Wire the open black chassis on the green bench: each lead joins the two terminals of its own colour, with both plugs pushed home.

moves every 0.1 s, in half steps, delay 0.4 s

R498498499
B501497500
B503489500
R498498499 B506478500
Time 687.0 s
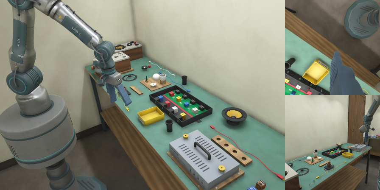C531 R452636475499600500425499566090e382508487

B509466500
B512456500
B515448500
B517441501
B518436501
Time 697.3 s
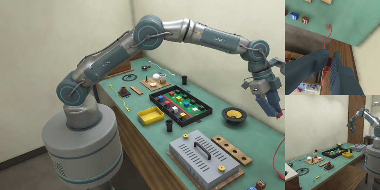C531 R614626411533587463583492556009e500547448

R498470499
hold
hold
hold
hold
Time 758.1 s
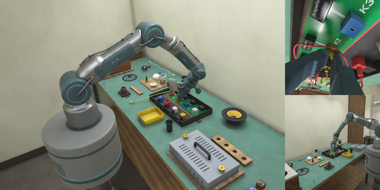C531 R541683546463585537424495435009e502562495

R497502501
R498496499497500497510
hold
hold
hold
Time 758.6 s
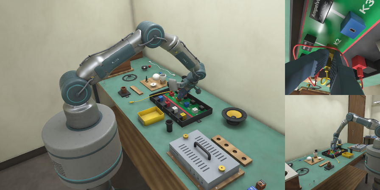C531 R541683546463585536424495435009e502562495

R497496501498502499500
R494492500492506493500
R491490501485510487500
R491488503479514480500
R492490504475516479500
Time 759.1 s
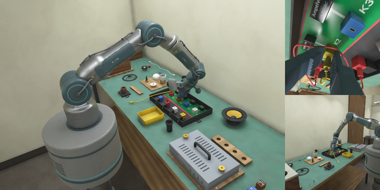C531 R541683546464586535424495435019e501561496

R492490504473518479500
R494494504473518479500
R494494506475516479500
R496496507481512481497
R498496506489506488500
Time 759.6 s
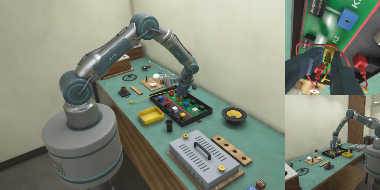C531 R540682546477594526418496443019e495553499

R501496503495502496500
hold
hold
R498498499
R498498499500500500484
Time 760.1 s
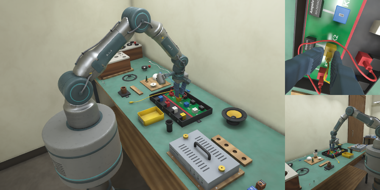C531 R539681548495599510411500454017e487547505

hold
hold
hold
R500502500
R499510502
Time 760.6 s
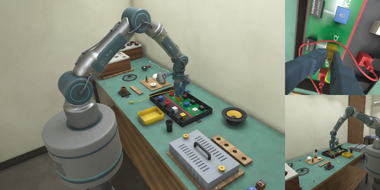C531 R540681548495599509411500454011e487547506

R499516502499500497500
R499522502493500496500
R499526504489500494500
R499530504487500494500
R499532502497500497500
